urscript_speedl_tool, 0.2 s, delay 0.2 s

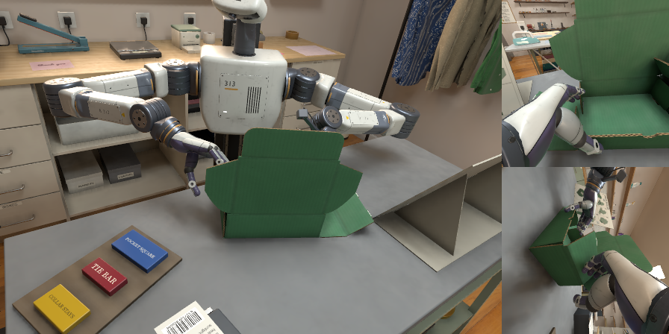R -48 456 606, 27 71 -65, 96 -24 14, 49, tips 15 14 124, 21 76 125, 4 79 126, -12 80 121, -27 82 109. L 189 508 680, -47 81 -35, -43 14 89, 96, tips 15 12 122, 25 -111 122, 4 -108 125, -12 -108 121, -28 -105 101. Base. Camera 562, 5 54 84, 100 -10 0

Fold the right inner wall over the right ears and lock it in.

speedl(in_tool([0.048, 0.061, 0.053, 0.00, 0.00, 0.00]), a=5) # right
rq_move(118) # right
set_thumb([0.000, 0.000, 0.000]) # right
set_index([0.003, 0.012, 0.002]) # right
set_middle([0.000, 0.000, 0.000]) # right
set_ring([0.000, 0.000, 0.000]) # right
set_little([0.000, 0.000, 0.000]) # right
speedl(in_tool([0.000, 0.000, 0.000, 0.00, 0.00, 0.00]), a=5) # left
rq_move(13) # left
set_thumb([0.000, 0.000, 0.000]) # left
set_index([-0.001, 0.005, 0.002]) # left
set_middle([-0.001, 0.001, 0.005]) # left
set_ring([0.000, 0.000, 0.000]) # left
set_little([0.000, 0.000, 0.000]) # left
set_base([0.000, 0.000, 0.00])
